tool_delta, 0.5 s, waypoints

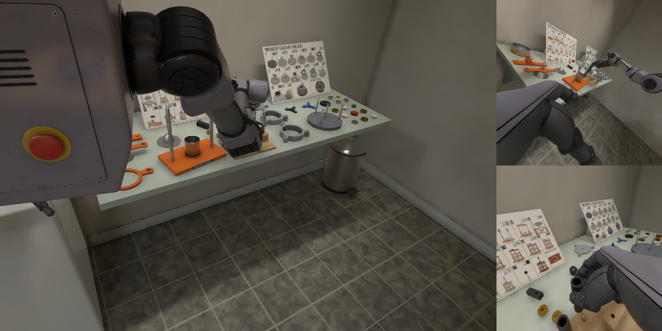R -15 542 1152, -55 77 31, 47 -2 88, 15, tips 15 32 124, 22 61 125, 5 62 125, -12 41 58, -27 38 54. L -421 528 570, 89 44 -10, -8 -6 -100, 96, tips 15 12 123, 26 -105 124, 5 -106 125, -11 -40 66, -27 -37 60. Base. Camera 1479, 3 58 81, 100 -6 0

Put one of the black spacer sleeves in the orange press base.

R603454452508500487485t502517494i499493498m500492497r500501498l500501498 L500500500t500500500r500500500l500499501 B500500500
